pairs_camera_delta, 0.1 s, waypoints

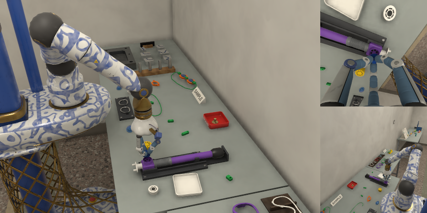R -49 158 1180, 5 86 51, -100 7 -2, 7, tips 0 -10 146, 10 6 146, -10 6 146. Base. Camera 819, -5 -86 -50

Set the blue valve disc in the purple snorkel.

position x=-2 y=+0 z=+2 rotation rx=+0.1 ry=-0.3 rz=+0.1 grip=-7 thumb thumb_x=+0 thumb_y=+10 thumb_z=-5 index index_x=-13 index_y=-7 index_z=-7 middle middle_x=+13 middle_y=-7 middle_z=-7 | base forward=+0 left=+0 turn_left=+0.0
